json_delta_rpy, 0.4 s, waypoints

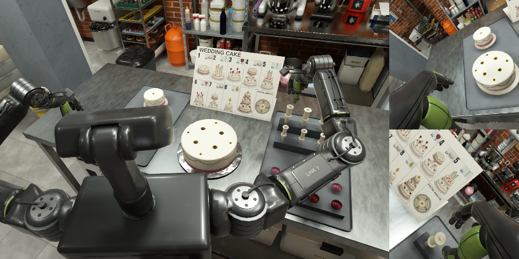R 581 -500 199, 0 0 -100, 100 -3 0, 41, tips 15 19 124, 24 75 126, 6 75 125, -10 40 66, -21 39 59. L 446 340 253, 0 0 -100, -100 0 0, 96, tips 15 12 123, 21 -106 124, 4 -106 125, -13 -107 122, -28 -104 102. Base. Camera -220 -146 826, 71 5 -70, 1 -100 -7

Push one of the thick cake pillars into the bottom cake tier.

{"right": {"position": {"x": 1.8, "y": -1.8, "z": -10.3}, "rotation": {"roll": -0.2, "pitch": -0.3, "yaw": 0.0}, "thumb": {"thumb_x": 0.1, "thumb_y": -0.6, "thumb_z": 0.1}, "index": {"index_x": 0.1, "index_y": 0.1, "index_z": 0.1}, "middle": {"middle_x": 0.0, "middle_y": 0.2, "middle_z": 0.1}, "little": {"little_x": 0.2, "little_y": 0.0, "little_z": 0.1}}, "left": {"position": {"x": -2.4, "y": 5.9, "z": -1.9}}, "base": {"forward": -0.3, "left": -0.3, "turn_left": 0.0}}
